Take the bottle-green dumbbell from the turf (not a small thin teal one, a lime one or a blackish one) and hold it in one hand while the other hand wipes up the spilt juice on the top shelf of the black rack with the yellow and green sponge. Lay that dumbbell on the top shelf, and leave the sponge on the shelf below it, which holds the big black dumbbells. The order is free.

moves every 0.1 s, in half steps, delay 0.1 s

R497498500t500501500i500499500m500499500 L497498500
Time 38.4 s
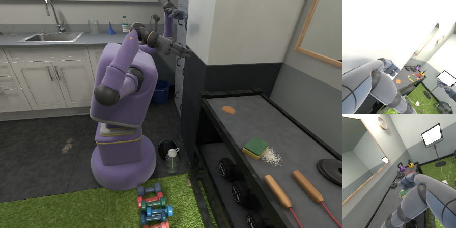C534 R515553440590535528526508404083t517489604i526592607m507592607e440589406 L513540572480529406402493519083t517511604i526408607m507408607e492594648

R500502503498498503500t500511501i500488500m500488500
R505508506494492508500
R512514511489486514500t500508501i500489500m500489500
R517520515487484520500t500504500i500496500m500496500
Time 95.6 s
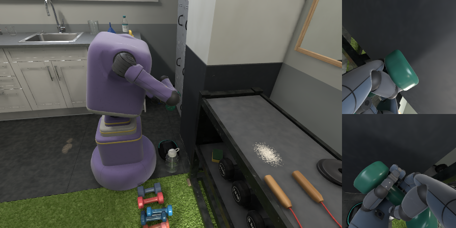C534 R510683557483596523593523473028t516518606i526561607m507561607e504632478 L518673564559421480425438524000t517460603i526457605m507457605e430661625

Rt501502500i500499500m500499500
Rt502513497i500489497m500493498
Rt503525492i500481493m500488497
Rt504534486i500476489m500486495
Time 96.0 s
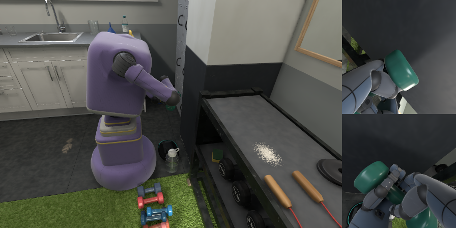C534 R509683557483596523593523473025t516520606i526560607m507560607e504632478 L518673564558421480425438524000t517460603i526457605m507457605e430661625

hold
Ri500476489m500486495
hold
hold
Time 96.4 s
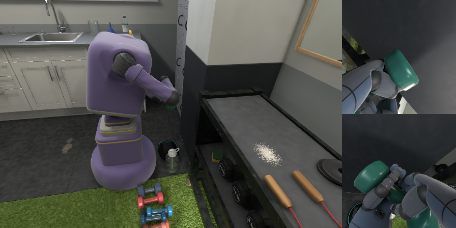C534 R509683557483596523593523473021t516523605i526559606m507559606e504632478 L518673564558421480425438524000t517460603i526457605m507457605e430661625

hold
hold
R499494502
hold
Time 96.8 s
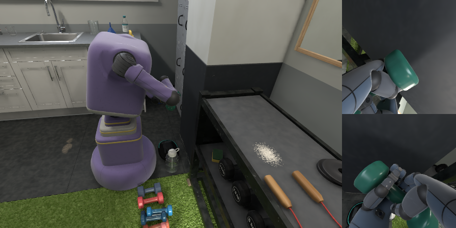C534 R509683557483596523593523473021t516523605i526559606m507559606e504632478 L518673564559421480425438524000t517460603i526457605m507457605e430661625

hold
hold
L498496499500500500500
hold
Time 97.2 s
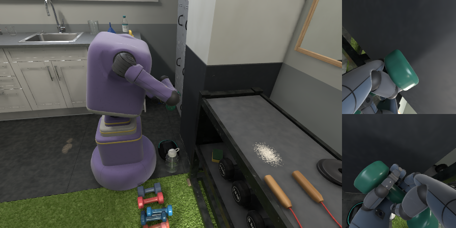C534 R509683557483596523593523473021t516523605i526559606m507559606e504632479 L518673564558421480425438524000t517460603i526457605m507457605e430661625

hold
hold
hold
L498496499500500500500
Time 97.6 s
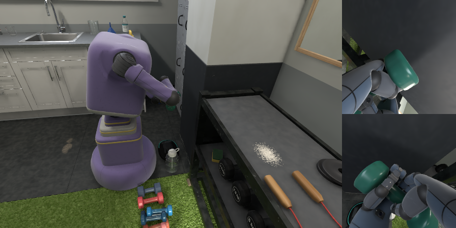C534 R509684557483596523593523472021t516523605i526559607m507559607e504633479 L518673564558421480424439523000t517460603i526457605m507457605e431661625

hold
Lt504477485
Lt503477485i500516489
L498496499500500500500m500507496
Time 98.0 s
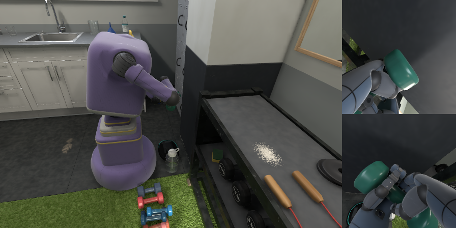C534 R509684557483596522593523472021t516523605i526559607m507559607e504633479 L518673564557421479424439523000t517459603i526457605m507457605e431661625

Lt503478485
Lt502479486i500515490
Lm500506497
Lt502482488i500513492m500505498
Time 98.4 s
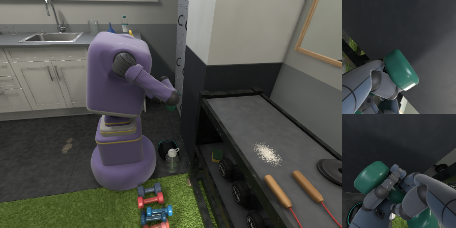C534 R509684557483596523593523473021t516523605i526560607m507560607e504633479 L518673564557420479424439523000t517460602i526457604m507457604e431661625

Lt500493495i500504498m500501500
Lt499504499i500496502m500496502
Lt499506499i500493502m500493502
Lt499507499i500492501m500492501
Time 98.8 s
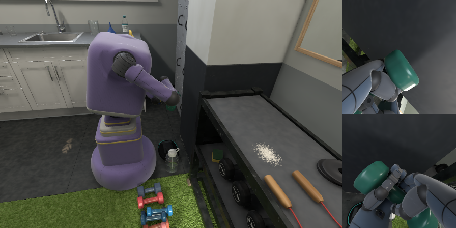C534 R509684557483596523593523473021t516523605i526560607m507560607e504633479 L518673564557421479424439523000t516463601i526456605m507456605e431661625

Lt499517501i500484501m500486501
Lt500528503i500474501m500470500
Lm500471499
Lt501517502m500483499
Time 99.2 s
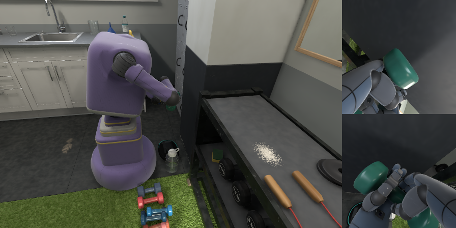C534 R509684557483596523593523473021t516523605i526560607m507560607e504633479 L518673564557421479424439523032t516482603i526434607m507434607e431661625

Li500496500m500495500
Lt500503501m500501500
Lt500501501
Li500501500
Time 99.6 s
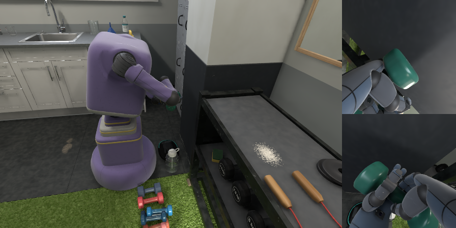C534 R509684557483596523593523473021t516523605i526560607m507560607e504633479 L518673564557421479424439523053t516494605i526425607m507425607e431661625

Li500501500m500501500
hold
Lt501499501i500501500m500501500
R505480496
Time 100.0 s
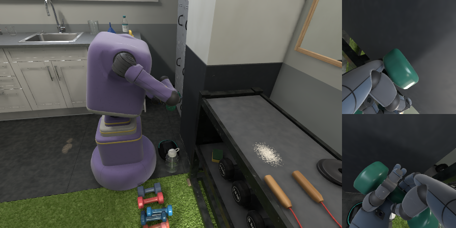C534 R509684557483596523593523473021t516523605i526560607m507560607e504633479 L518673564557421479424439523052t516494605i526426607m507426607e431661625

R512468494t506530487i500475488m500484494 Lt500499500
R519458491t505531487i500476489m500486495
R522454491
R528436489
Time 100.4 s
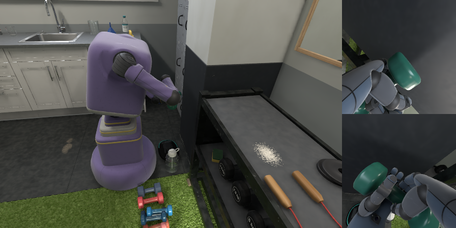C534 R512680556483596522593523473022t516523605i526560607m507560607e505631478 L518673564557420479424439523051t517492606i526426607m507426607e431661625

R531428485
R529426481500498497500e520464483 L497498500
R525430473498496499500e519464474
R521422461500494497500e517458460
